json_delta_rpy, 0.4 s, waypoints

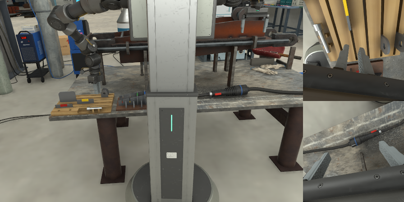R 355 -461 463, 0 0 -100, 0 100 0, 110. L 324 478 107, 0 0 -100, 96 -27 0, 22. Base. Camera -1046 3 678, 90 8 -42, 8 -100 -4

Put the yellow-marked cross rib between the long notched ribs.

{"right": {"position": {"x": 0.1, "y": -0.1, "z": -0.1}}, "left": {"position": {"x": -14.1, "y": 88.6, "z": -29.9}, "rotation": {"roll": 0.1, "pitch": -0.1, "yaw": 23.1}}, "base": {"forward": 0.0, "left": 0.1, "turn_left": 0.0}}
